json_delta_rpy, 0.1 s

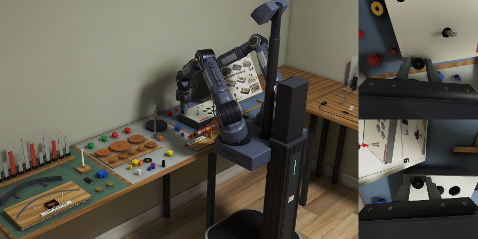R 560 -236 80, -1 0 -100, -99 -11 1, 35. L 562 38 79, 0 0 -100, -96 27 0, 35. Base. Camera -1454 1953 1372, 66 -61 -44, -68 -73 0

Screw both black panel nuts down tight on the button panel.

{"right": {"rotation": {"roll": 0.2, "pitch": -0.1, "yaw": 10.3}}, "left": {"position": {"x": -0.5, "y": 0.0, "z": -0.4}, "rotation": {"roll": 0.0, "pitch": 0.0, "yaw": 10.7}}}
